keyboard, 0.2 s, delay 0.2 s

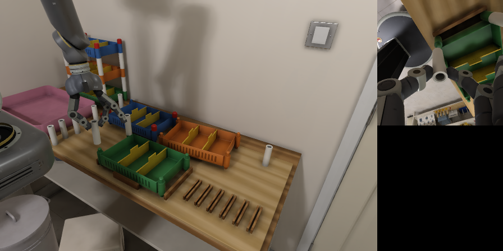R -319 416 732, 12 99 -11, 88 -5 47, 19, tips 0 -23 175, 30 103 173, 0 19 178, -30 95 176. Camera 1422, 1 50 87, 100 -3 0

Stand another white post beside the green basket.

> f8 x15
